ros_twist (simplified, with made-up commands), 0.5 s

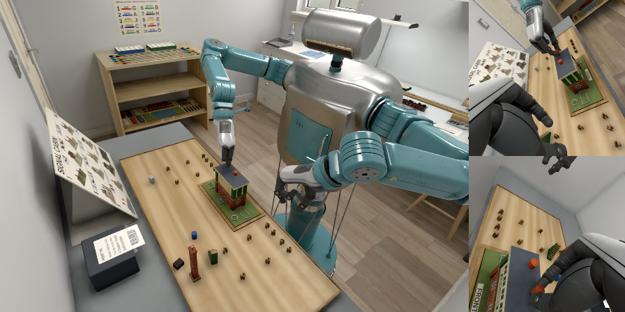R 483 -17 169, 1 3 -100, 49 87 3, 2, tips 16 34 124, 17 57 126, 6 45 62. L 482 264 232, 0 0 -100, -34 94 0, 15, tips 15 -25 125, 15 -68 125, 7 -43 74. Base. Camera 844 542 680, -46 -66 -59, -84 54 4

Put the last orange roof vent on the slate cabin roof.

right_twist: {linear: {x: 0.000, y: 0.000, z: -0.012}, angular: {x: 0.00, y: 0.00, z: 0.00}}
right_gripper: {position: 0.000}
right_thumb: {thumb_x: 0.000, thumb_y: 0.000, thumb_z: 0.000}
right_index: {index_x: 0.000, index_y: 0.000, index_z: 0.000}
right_middle: {middle_x: 0.000, middle_y: 0.000, middle_z: 0.000}
left_twist: {linear: {x: 0.000, y: 0.000, z: 0.000}, angular: {x: 0.00, y: 0.00, z: 0.00}}
left_gripper: {position: 0.015}
left_thumb: {thumb_x: 0.000, thumb_y: 0.000, thumb_z: 0.000}
left_index: {index_x: 0.000, index_y: 0.000, index_z: 0.000}
left_middle: {middle_x: 0.000, middle_y: 0.000, middle_z: 0.000}
cmd_vel: {linear: {x: 0.000, y: 0.000}, angular: {z: 0.000}}
